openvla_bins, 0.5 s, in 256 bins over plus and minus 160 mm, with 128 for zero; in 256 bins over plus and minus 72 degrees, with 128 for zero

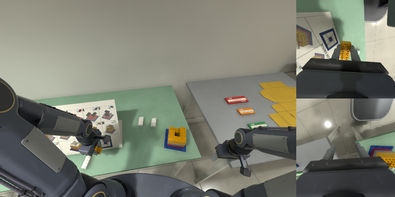R 353 290 607, 0 67 74, -100 -4 4, 66. L -262 262 650, -1 67 74, -17 73 -66, 30. Base. Camera 759, 0 -67 -74

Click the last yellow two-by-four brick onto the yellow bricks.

128 128 128 128 128 128 154 235 100 143 128 128 128 0 128 128 128
